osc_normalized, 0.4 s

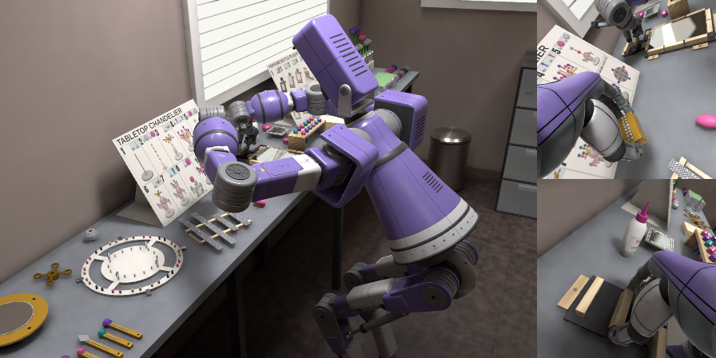R 681 -140 27, 20 4 -98, 15 -99 -1, 37, tips 15 11 124, 15 82 126, 6 44 64, -10 42 58. L 466 230 153, 0 0 -100, -71 71 0, 40, tips 15 -17 124, 24 -72 125, 6 -72 125, -10 -43 56. Base. Camera -527 1295 827, 54 -71 -45, -80 -59 -3

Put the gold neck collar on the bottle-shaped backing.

[0.009, 0.005, -0.008, -0.034, 0.159, 0.000, 0.54, 0.000, 0.000, 0.000, 0.000, 0.000, 0.000, 0.000, 0.000, 0.000, 0.000, 0.000, 0.000, 0.000, 0.000, 0.000, 0.000, 0.000, 0.000, 0.48, 0.000, 0.000, 0.000, 0.000, 0.000, 0.000, 0.000, 0.000, 0.000, 0.000, 0.000, 0.000, 0.000, 0.000, 0.000]
